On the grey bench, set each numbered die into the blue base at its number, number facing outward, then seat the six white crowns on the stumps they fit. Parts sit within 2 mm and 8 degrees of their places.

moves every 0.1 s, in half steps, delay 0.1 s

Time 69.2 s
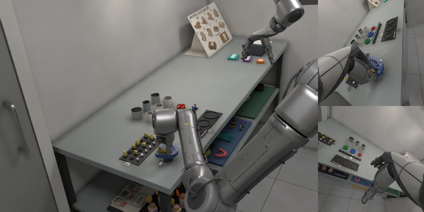C529 R589634578500600500428500570104t509490633i525612635m507613635r489613631e689583594 L493695519501600502513502401008t516467634i517432635m507454572r489456566e520658410

L495470503500496500500m499499506r500501505
L483464515500486500500m499499505
L470468528500474500500m499499505r500500502
L457482540500466500500t500496499i501505499m500500502
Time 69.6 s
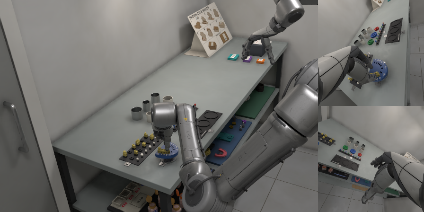C529 R589633578500600500428500570104t509490633i525612635m507613635r489613631e689583594 L490689522501600502523502403009t516467634i516431635m507453579r489456570e519657414

L451494547500464502500t500499500i500502500m500500502r500500501
L449502547498462502500t500498499i500503499m500499500
L450504545498460502500t500502501i500498501m500499501
L452504545500460502500t499500500i500501500
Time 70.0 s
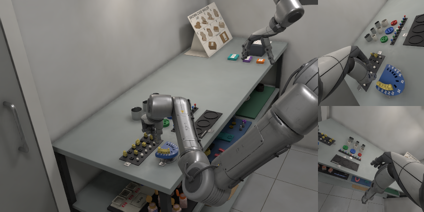C529 R589634578500600500428500570104t509490633i525612635m507613635r489613631e689583594 L479689532501600501548501412006t516465634i517434635m507453580r489456571e520657428

L452504545500462502500t500496499i501505499m500500498r500500498
L452504545500462502500t500500501i499500500m500501500r500501500
L452506545500460502500t500501501r500500501
L452512545500462502500i499497501m500500501r500500501
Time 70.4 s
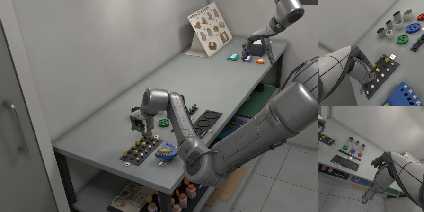C529 R589634578500600500428500570104t509490633i525612635m507613635r489613631e689583594 L468691542501600500571500429005t516465634i517434635m507453580r489457571e522654444

L455518542500464502500
L468528528500470502500i500499500
L483532515500480502500
L493530503500490502500
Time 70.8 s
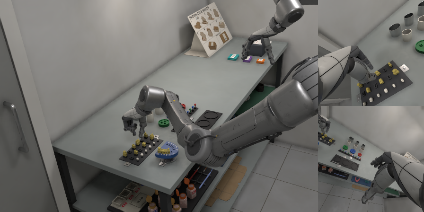C529 R589634578500600500428500570104t509490633i525612635m507613635r489613631e689583594 L461696549501600499584499445006t516466635i517433635m507453580r489457571e524650457

L498520498502496502500
L499510496
hold
hold
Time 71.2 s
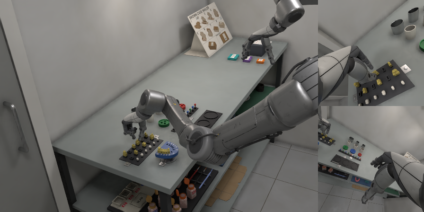C529 R589634578500600500428500570104t509490633i525612635m507613635r489613631e689583594 L461699549500600500585500447007t516466635i517433635m507453580r489457571e525650457

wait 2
L501506496
L501514496
L500518498
L500516498500498500500
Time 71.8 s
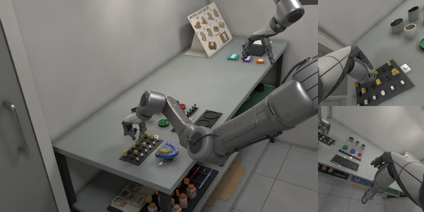C529 R590634578500600500428500570104t509490633i525612635m507613635r489613631e689583594 L461701549500600500585500447007t516466635i517433635m507453580r489457571e526650458

L500510498
L501502496
hold
Lt500497500i500502500
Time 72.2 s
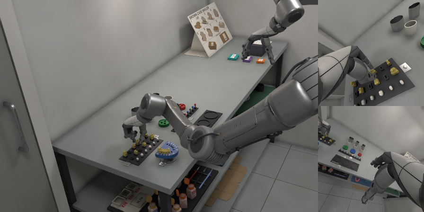C529 R589634578500600500428500570104t509490633i525612635m507613635r489613631e689583594 L461703549500600500585500448007t516466635i517433635m507453580r489457571e526650458

Lt501494500i500505500
hold
Lt500498499i500502499
Lt501494498i501505498m500500498r500500498
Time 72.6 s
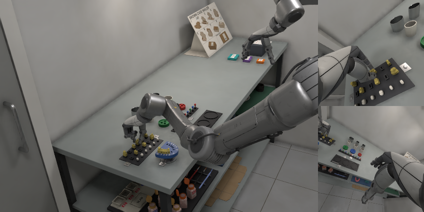C529 R590634578500600500428500570104t509490633i525612635m507613635r489613631e689583594 L461703549500600500585500448003t516463635i517435636m507453580r489457571e526650458

Lt501491497i501507497m500500496r500500497
Lt501491498i501507498r500500497
Lt501492498m500500497r500500497
L500496498m500500497r500500497
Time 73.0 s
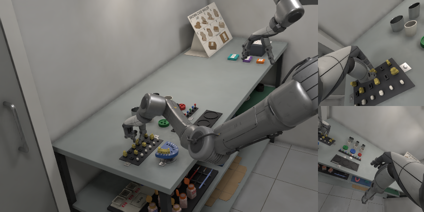C529 R589634578500600500428500570104t509490633i525612635m507613635r489613631e689583594 L461703549500600500585500448002t516463635i517436635m507453577r489457568e526650458

L500486498t500492498m500500497r500500497
L501470496
L506450493500504500500t500492498m500500497r500499497
L513436486500510498500
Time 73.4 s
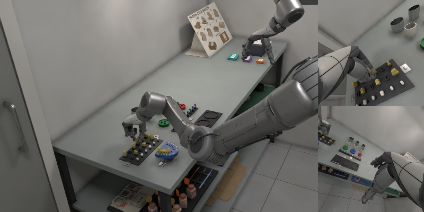C529 R589634578500600500428500570104t509490633i525612635m507613635r489613631e689583594 L461699549500600500585500447002t516462635i517436635m507452574r489457565e525650457

L530436472500516498500t500492498m500500497r500499498e482508459
L548446457500520500500
L567466442500524500500t500493498r500499499
L579482433500526498500
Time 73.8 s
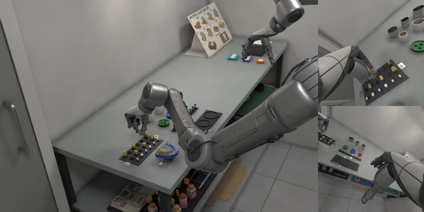C529 R589634578500600500428500570104t509490633i525612635m507613635r489613631e689583594 L469687543499600500578501437002t516462635i517436635m507452570r489455562e524655445

L586494428498528498500
L586498428498528498500
L582502431498526498500
L572506437498522498500
